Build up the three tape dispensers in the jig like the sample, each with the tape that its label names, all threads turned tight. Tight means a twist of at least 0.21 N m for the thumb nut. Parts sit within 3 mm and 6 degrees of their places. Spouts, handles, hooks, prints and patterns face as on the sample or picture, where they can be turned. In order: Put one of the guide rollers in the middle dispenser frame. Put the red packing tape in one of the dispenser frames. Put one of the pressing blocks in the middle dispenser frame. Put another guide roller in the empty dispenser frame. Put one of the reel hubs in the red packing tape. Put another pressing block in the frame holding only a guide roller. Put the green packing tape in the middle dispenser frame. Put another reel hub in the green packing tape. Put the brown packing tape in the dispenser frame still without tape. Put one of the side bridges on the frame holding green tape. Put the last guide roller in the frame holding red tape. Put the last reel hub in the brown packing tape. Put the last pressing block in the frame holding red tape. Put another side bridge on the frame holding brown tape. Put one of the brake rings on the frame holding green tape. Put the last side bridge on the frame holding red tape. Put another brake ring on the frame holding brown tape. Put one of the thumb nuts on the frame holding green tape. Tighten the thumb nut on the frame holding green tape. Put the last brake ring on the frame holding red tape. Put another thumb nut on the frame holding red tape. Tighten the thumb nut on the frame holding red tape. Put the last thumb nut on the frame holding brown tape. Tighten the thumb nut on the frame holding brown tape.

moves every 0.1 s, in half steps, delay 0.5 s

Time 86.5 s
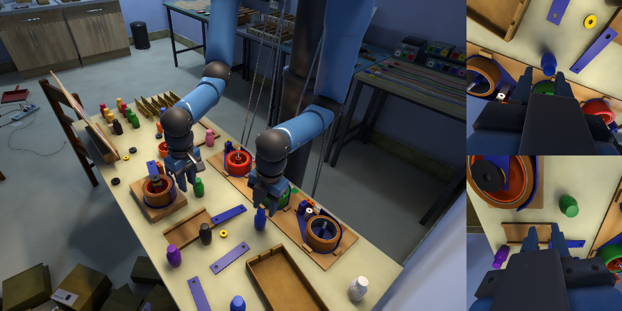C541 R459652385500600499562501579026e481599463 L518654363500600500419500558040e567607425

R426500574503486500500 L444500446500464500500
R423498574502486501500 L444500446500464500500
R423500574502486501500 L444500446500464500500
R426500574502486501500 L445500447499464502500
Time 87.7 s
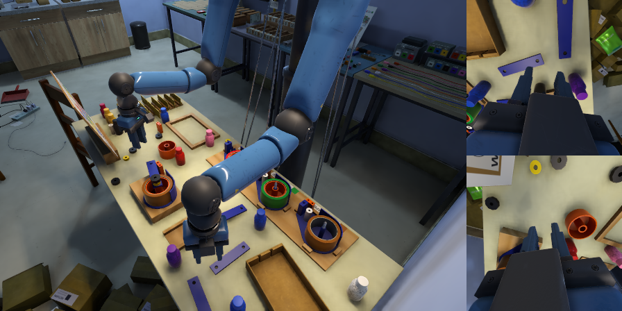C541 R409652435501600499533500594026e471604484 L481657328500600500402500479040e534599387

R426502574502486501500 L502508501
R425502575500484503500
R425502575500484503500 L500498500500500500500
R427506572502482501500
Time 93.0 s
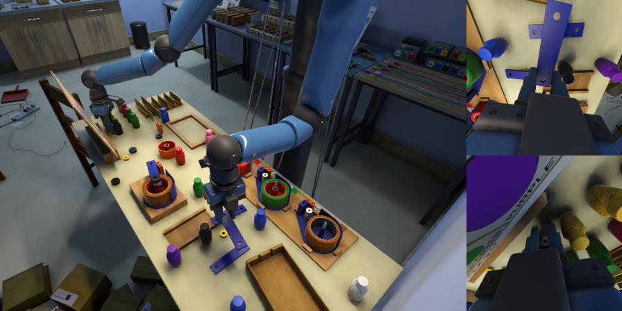C541 R359671484500600500495500600017e434587493 L493653358499600499411499455028e553607410

L547502588
L547502588
L545500587501502498500
L542500581
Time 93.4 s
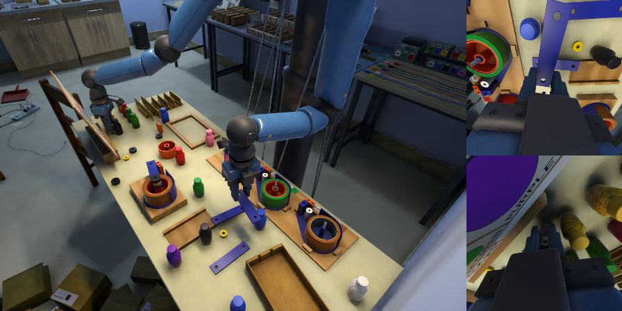C541 R359671484500600500495500600017e434587493 L503653378500600500410500456028e568607423

L531502562502502501500
L519502539
L511502522
L504500511
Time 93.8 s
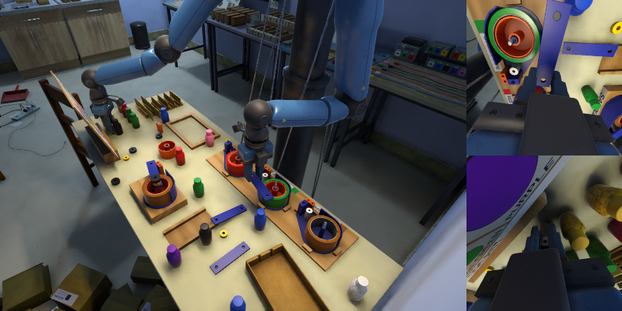C541 R359671484500600500495500600017e434587493 L514653397500600500410500456028e587603428

L501500506
hold
hold
hold
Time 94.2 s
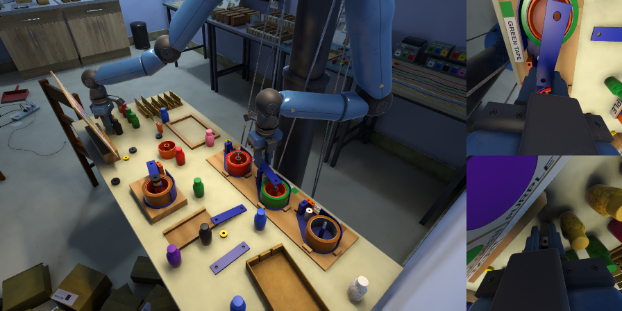C541 R359671484500600500495500600017e434587493 L521653411500600500409499458028e600598423

L501508498500502500500
L501514498
L502516501498502499500
L502516501
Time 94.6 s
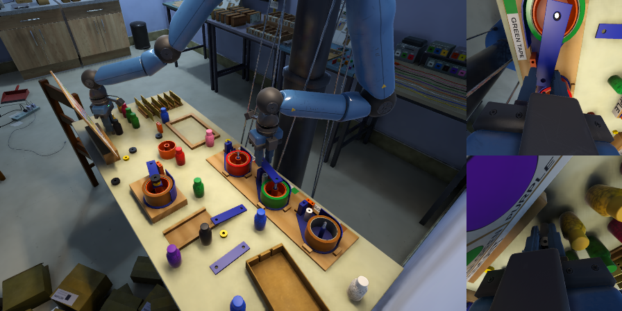C541 R359671484500600500495500600017e434587493 L521653413500600500409500458028e601598422

L500520500500500500500
L500526500
L500524500
L500518500
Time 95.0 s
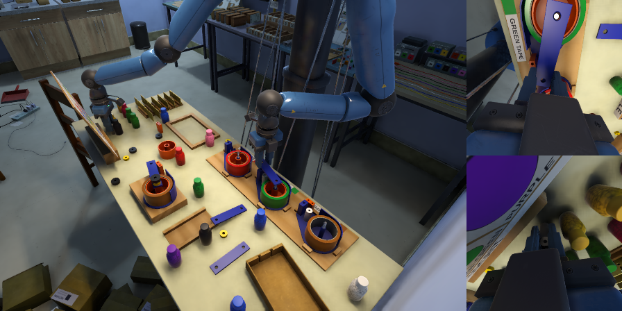C541 R359671484500600500495500600017e434587493 L522655412500600500409500459028e601598422

L500508500
L500502500
hold
hold
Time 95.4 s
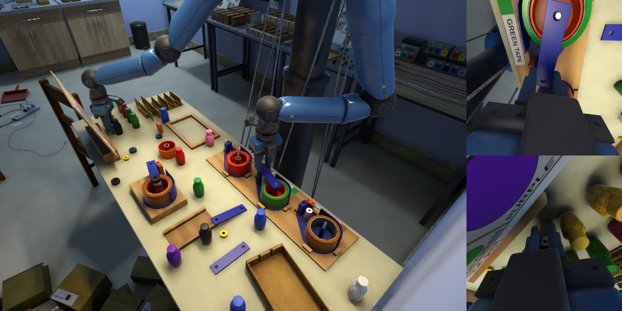C541 R359671484500600500495500600017e434587493 L522660413500600500409500459028e601598422

R500476500 L500502500500500500510
R497450500 L500502500500500500509
R497428500
R500418500
R503432500500498500500
R506458499500494500500
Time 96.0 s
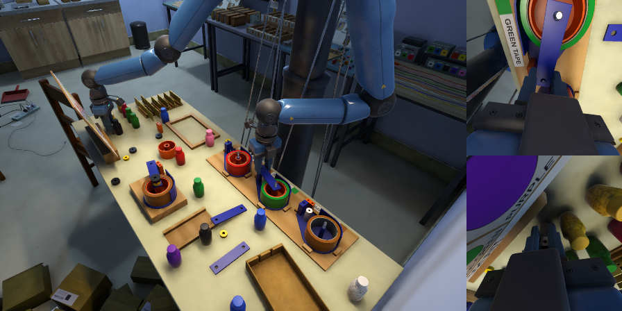C541 R359671484500600500495500600017e434587493 L521662413500600500409500459028e601598422

R514478496498486499500
R526486490498476499500 L500496500
R548490486500468500500 L500484500500502500500
R565492481501466498500 L497470497500504500500
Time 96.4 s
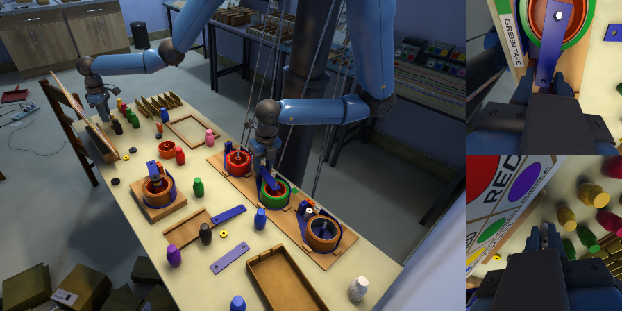C541 R359659484500600500495500600017e438590494 L521662413500600500409500459037e601598422

R578494479501466498500 L481466489500512500500
R584494474500464500500 L460470480500520500500
R590498473500464500500 L436478468500526500500
R593498473500464497500 L419486459500528500500
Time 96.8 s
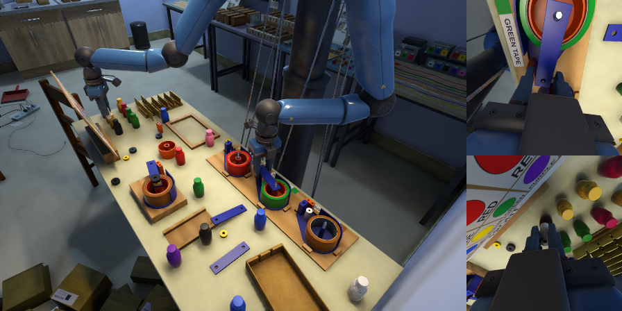C541 R362650483500600499484501599017e441592494 L521662413500600500409500459037e601598422

R594500471500464497500 L414492457500528500500
R595500470500466500500 L415496455500528500500
R601498469500466500500 L415500455500528500500
R601498469498464499500 L416500457500528500500
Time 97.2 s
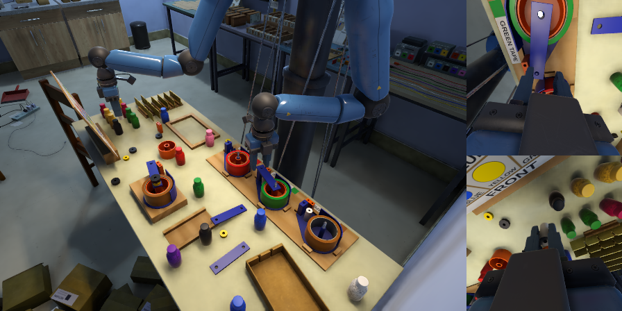C541 R378648478499600500458500591017e456600493 L517655410500600500406500467037e596600423

R600500471498466499500 L419502459500528500500
R600502471501466498500 L424504463499528502500
R600502471501466498500 L446504474499524502500
R598500470498466499500 L472504484499516502500
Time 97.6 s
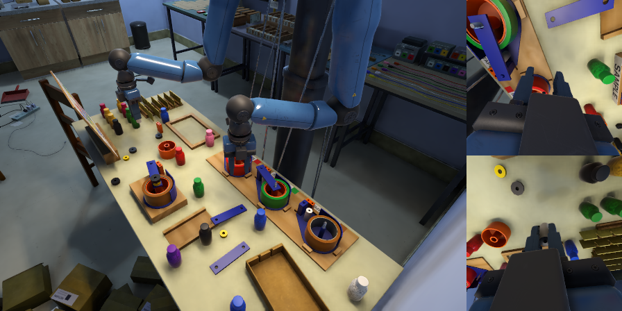C541 R397648473500600500438500578017e475606495 L501653402500600500401500486037e575606421

R601500469498466499500 L489502494499508502500
R601502469498466499500
R601502469498466499500 L502500501500500500500
R601502469498466499500
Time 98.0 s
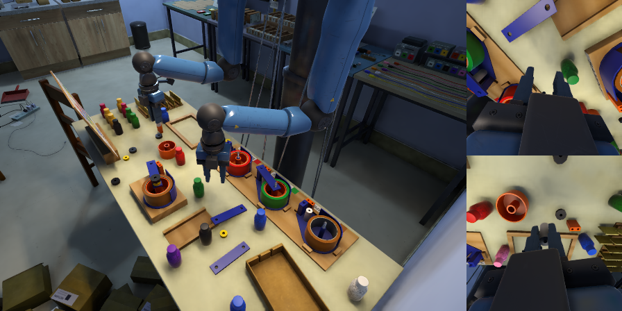C541 R422648465500600501417499556017e491608500 L481654392500600501401500510037e556607415

R598504470500464497500
R595506470500464497500
R594506469498466499500
R591508469498466499500
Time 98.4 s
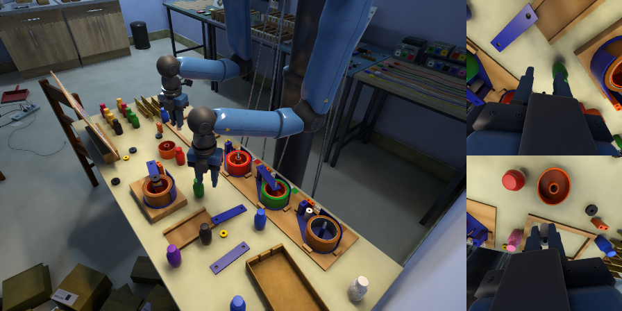C541 R444648458499600500405499532017e503606510 L477655389500600500402500518037e552607414

R588510472500464497500
R581510474500464497500
R569512477498466499500
R556516479500468500500
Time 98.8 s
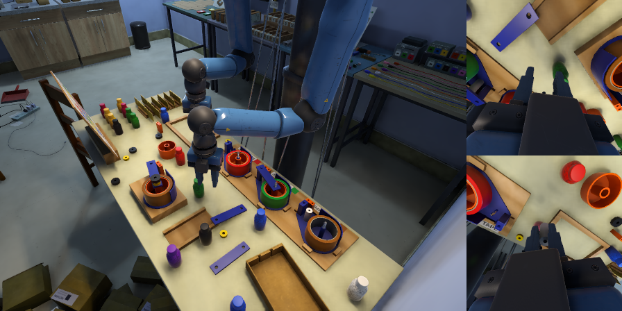C541 R466649452500600501400500506017e503604521 L477655390500600500402500518037e552607414

R537516487501474498500
R516512493500482497500
R505506497498490499500
R504504498
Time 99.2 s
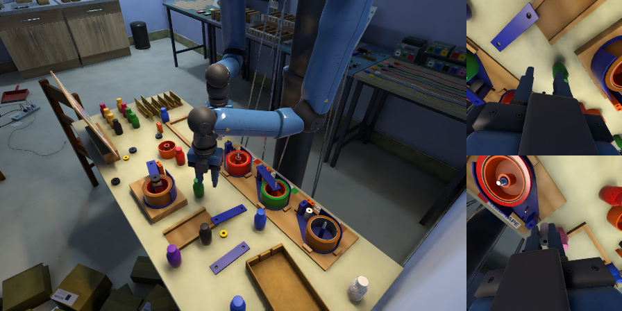C541 R485650446500600500402500478017e494604525 L477655390500600500402500518037e552607414

hold
R500500500
hold
hold
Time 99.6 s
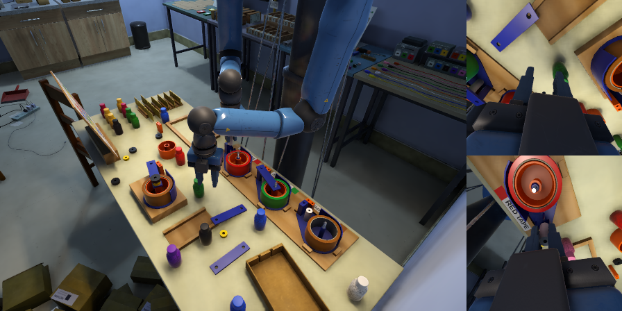C541 R493653444500600500409500459017e491605523 L477655390500600500402500518037e552607414

R500520500
R500536500
R500532500
R500522500
R500528500
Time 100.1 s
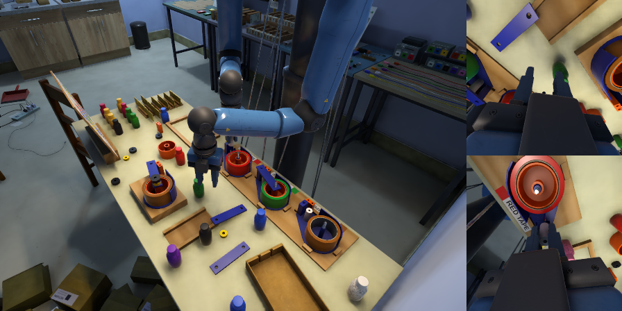C541 R494654443500600500409500458017e491605523 L477655390500600500402500518037e552607414

R500538500
R500536500
R500528500
R500516500
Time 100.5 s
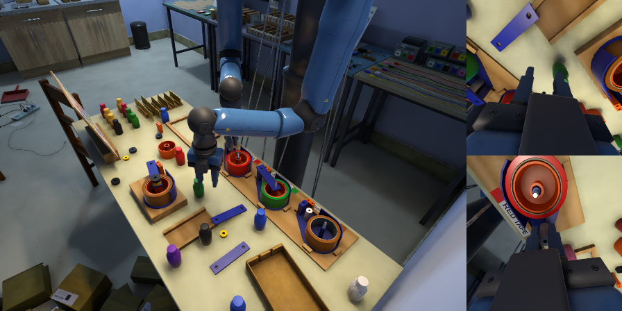C541 R494660443500600500409500458017e491605523 L477655390500600500402500518037e552607414

hold
hold
R500502500500498500510
R500502500500498500508
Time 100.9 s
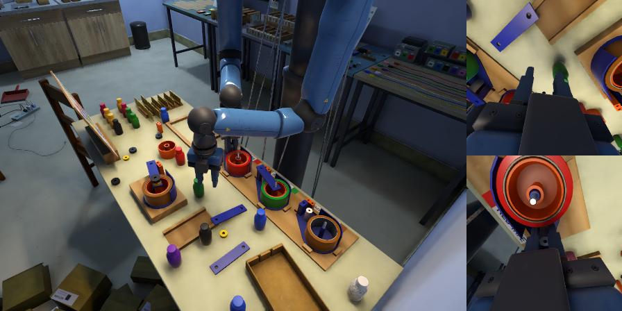C541 R494667443500600500409500458017e491604523 L477655390500600500402500518037e552607414

R500502500500500500500
hold
L500498500
hold
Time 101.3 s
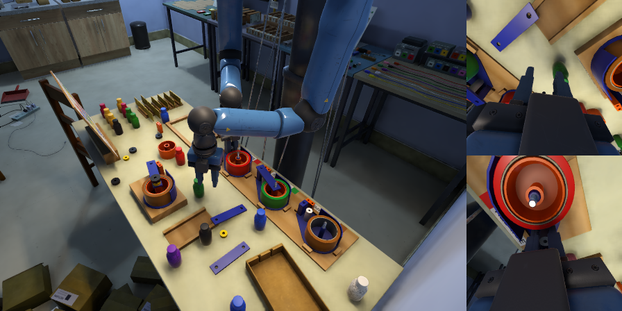C541 R494669443500600500409500458017e491604523 L477655390500600500402500518037e552607414

R500486500
R500466500
R500456500500502500500
R499458502500504500500
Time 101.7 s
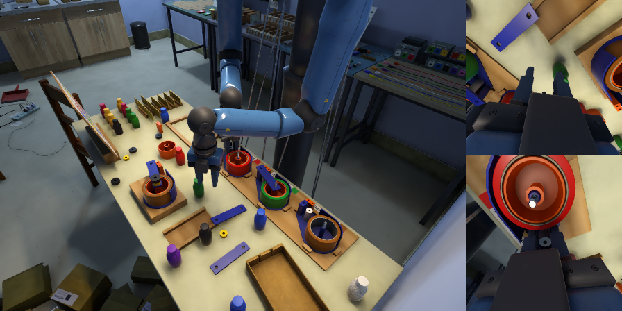C541 R494669443500600500409500458025e491605523 L477655390500600500402500518037e552607414

R484466510500512500500
R458470525500522500500
R434476539500530500500
R419482547500532500500
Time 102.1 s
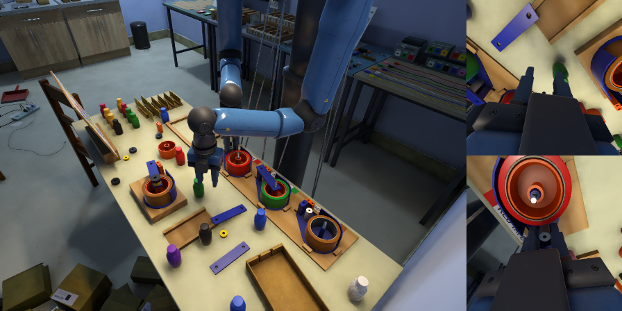C541 R494664443500600500409500458025e491604523 L477655390500600500402500518037e552607414

R410488552502530501500
R407492553502528501500
R407494553502526501500
R405496551502526501500
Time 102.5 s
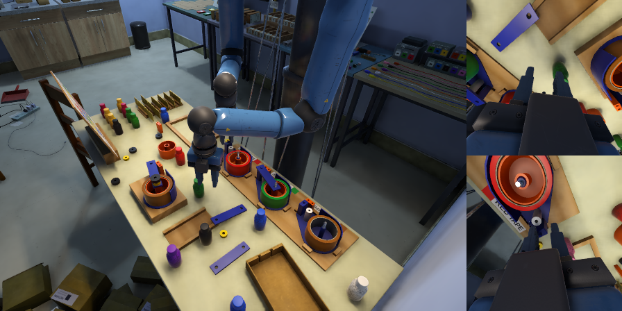C541 R487657447500600500405500469025e493604526 L477655389500600500402500518037e552607414

R405498551502526501500 L492500509500502500492
R406498554502524501500 L480502525500504500500
R404498553500524503500 L463502545500504500500
R404500553502524501500 L448502566500506500500
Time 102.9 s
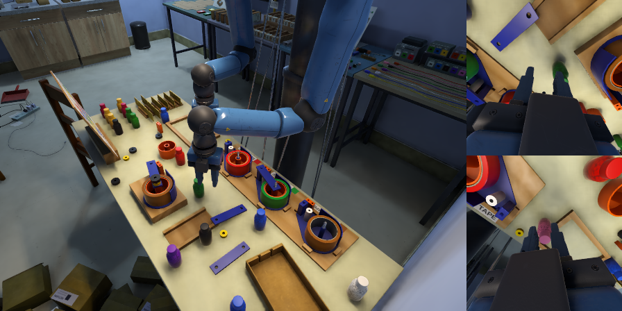C541 R468654458501600500400501492025e506602528 L477655390500600500402500518037e552607414

R406502554502524501500 L438500578500506500500
R404500553502524501500 L438500581500506500500
R404500553502526501500 L438500581500506500500
R404500553502526501500 L436500580502506501500
